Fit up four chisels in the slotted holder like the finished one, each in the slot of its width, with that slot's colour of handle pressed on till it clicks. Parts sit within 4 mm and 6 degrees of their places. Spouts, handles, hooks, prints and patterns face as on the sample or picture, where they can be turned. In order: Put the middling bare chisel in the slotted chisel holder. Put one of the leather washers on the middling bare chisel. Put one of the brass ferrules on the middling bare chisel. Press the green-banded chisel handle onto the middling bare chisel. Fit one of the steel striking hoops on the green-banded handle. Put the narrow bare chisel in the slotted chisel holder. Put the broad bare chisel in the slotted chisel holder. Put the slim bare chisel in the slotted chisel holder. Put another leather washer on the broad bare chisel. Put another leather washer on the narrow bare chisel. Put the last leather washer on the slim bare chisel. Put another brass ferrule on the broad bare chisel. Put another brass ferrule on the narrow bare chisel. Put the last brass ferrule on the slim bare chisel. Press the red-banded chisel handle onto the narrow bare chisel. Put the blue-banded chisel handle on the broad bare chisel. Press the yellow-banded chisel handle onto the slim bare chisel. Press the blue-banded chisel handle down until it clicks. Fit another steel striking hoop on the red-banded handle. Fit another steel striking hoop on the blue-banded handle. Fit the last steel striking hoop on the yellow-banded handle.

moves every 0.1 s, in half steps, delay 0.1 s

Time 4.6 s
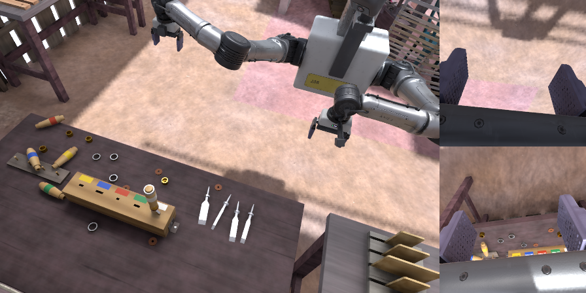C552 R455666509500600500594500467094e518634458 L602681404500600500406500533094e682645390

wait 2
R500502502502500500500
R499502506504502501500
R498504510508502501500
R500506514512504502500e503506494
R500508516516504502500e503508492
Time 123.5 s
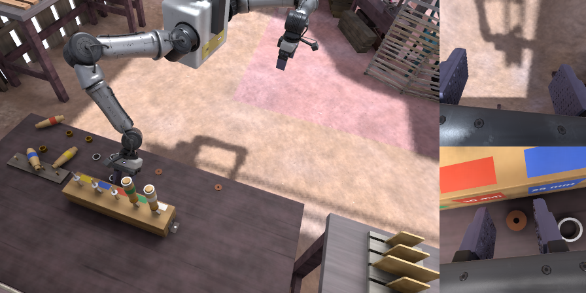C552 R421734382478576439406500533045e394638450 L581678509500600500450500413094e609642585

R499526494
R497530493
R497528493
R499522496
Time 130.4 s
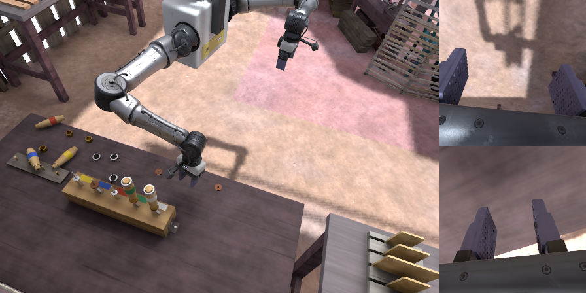C552 R489730385491599487417500556043e424667423 L581678509500600500450500413094e609642585

R607532501518500487500
R577522500514500490500
R547514499507500493500
R520506499503500496500
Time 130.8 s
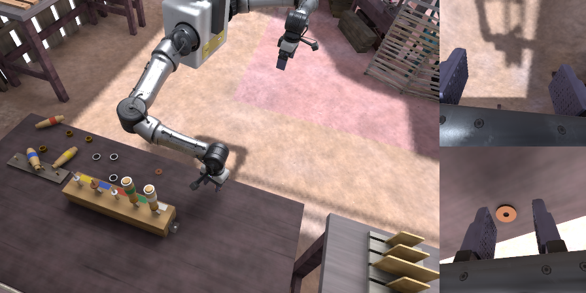C552 R509736386499600500418499557043e436681420 L581678509500600500450500413094e609642585

hold
R500500500
hold
hold
R500508500
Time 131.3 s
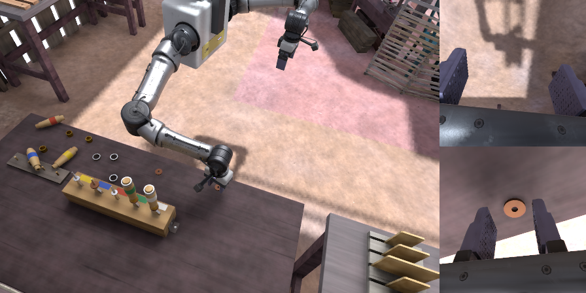C552 R511736386500600500417500556043e437682420 L581678509500600500450500413094e609642585

R498518500
R498528500
R500532500
R500528500
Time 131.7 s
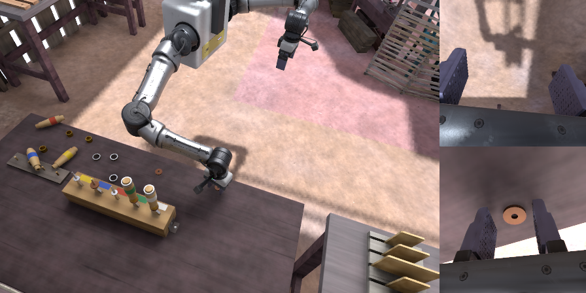C552 R511741386500600500417500556043e437683420 L581678509500600500450500413094e609642585

R500522500
R500514500
R500506500
R500500500500500500503
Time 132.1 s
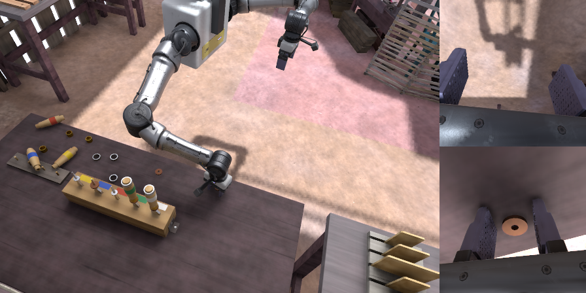C552 R511744386500600500417500556043e438685420 L581678509500600500450500413094e609642585

R500500500500500500460
R500500500500500500460
R500500500500500500460
R500500500500500500460
R500500500500500500461
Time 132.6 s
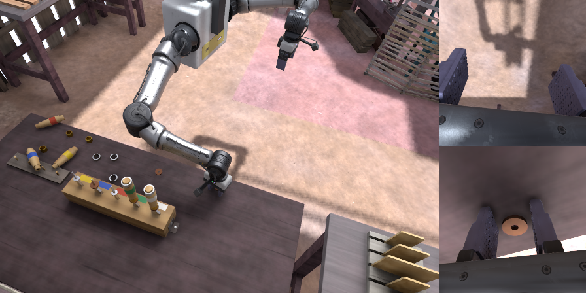C552 R511744385500600500417500556030e438684420 L581678509500600500450500413094e609642585

hold
hold
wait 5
R500486500
R497472504500502500500
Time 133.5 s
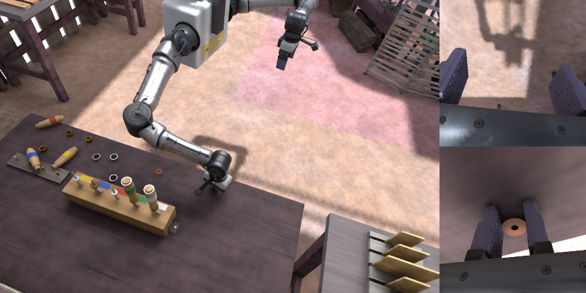C552 R510744386500600500417500556028e438684420 L581678509500600500450500413094e609642585

R486456510500506500500
R473450520500508500500
R455440531500514500500
R441434539502520500500
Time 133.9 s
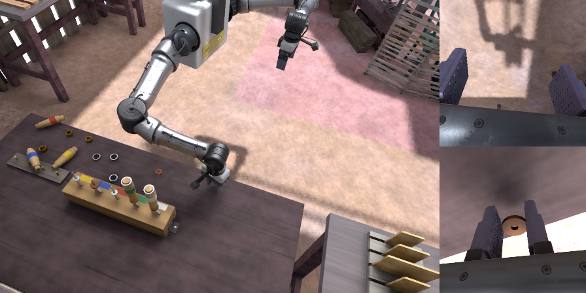C552 R506734389500600499421501561028e431676421 L581678509500600500450500413094e609642585

R431426542502524500500
R425424539502524500500
R420426530502524500500e431396542
R416432519502524500500e436406549
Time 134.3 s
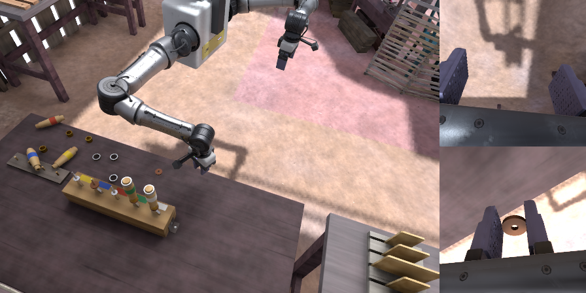C552 R491719397500600500432500573028e417656427 L581678509500600500450500413094e609642586

R412436508502524500500
R409440498502524500500
R405442483500526500500
R400446468500524500500
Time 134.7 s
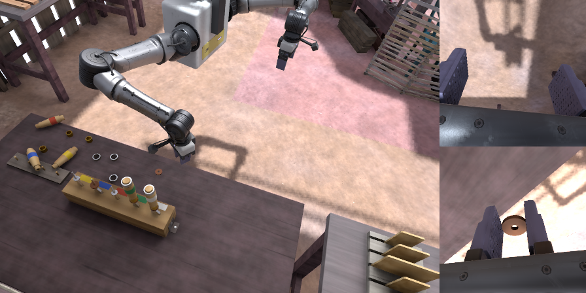C552 R472706397500600500446500584028e405639439 L581678509500600500450500413094e609642586

R396454455502524500500
R391458445502524500500
R387462432500524500500
R383464421500524502500
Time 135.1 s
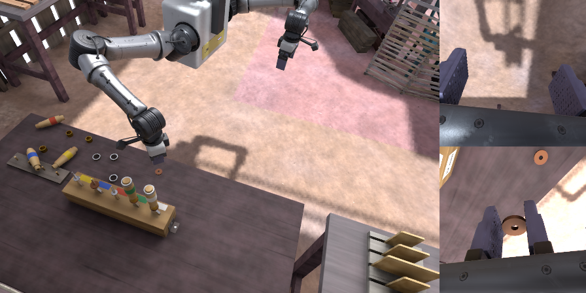C552 R450697386501600501461499592028e399633447 L581678509500600500450500413094e609642586

R380468412500524502500
R383474409500524502500
R398488417500520502500
R417508432500516502500
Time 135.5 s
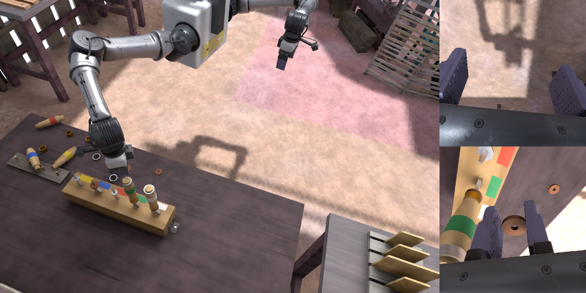C552 R427692368501600502477498597028e400636445 L581678509500600500450500413094e609642586

R448528457500510502500
R473542478
R493544491
R499536496
